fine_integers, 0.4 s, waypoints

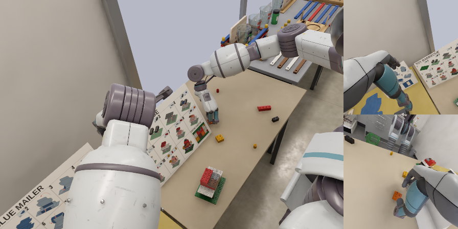R 612 -208 31, -1 1 -100, -83 55 2, 26, tips 24 26 133, 25 90 135, 9 54 93. L 521 329 505, 0 0 -100, -100 0 0, 119, tips 22 14 152, 30 -130 154, 6 -130 154. Base. Camera 109 517 1052, 50 -46 -74, -76 -64 -12
61171,-20809,3113,14814,-27605,-197,2593,2417,2604,13315,2463,9033,13534,871,5441,9257,52115,32874,50514,-22165,22199,-5,11900,2151,1353,15194,2992,-12968,15357,582,-13018,15446,0,0,0

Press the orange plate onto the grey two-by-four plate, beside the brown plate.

61220,-20875,3051,14827,-27634,-48,2616,2418,2581,13343,2498,8980,13534,873,5427,9249,52017,32839,50596,-22229,22212,-6,11900,2151,1353,15194,2992,-12968,15357,582,-13018,15446,53,13,8
